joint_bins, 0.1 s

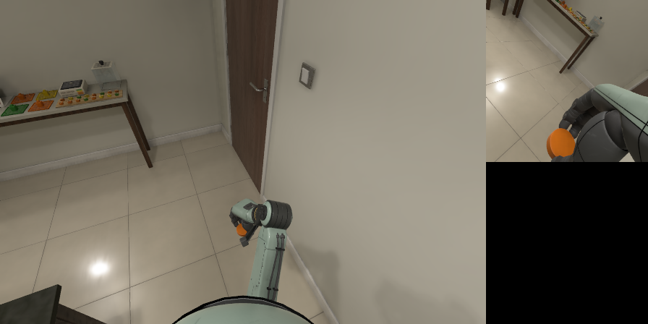R joints 14 3 125 28 -100 -38, 511 -1 88, 0 0 -100, 81 58 0, 40, tips 19 26 149, 31 85 150, 8 84 150, -13 52 67. Torso joints 630. Base. Head 0 44. Camera 113 0 814, 72 0 -70, 0 -100 0

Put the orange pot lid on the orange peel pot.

128 128 128 128 128 128 55 128 128 128 128 128 128 128 128 128 128 128 128 128 130 128 128 128 128
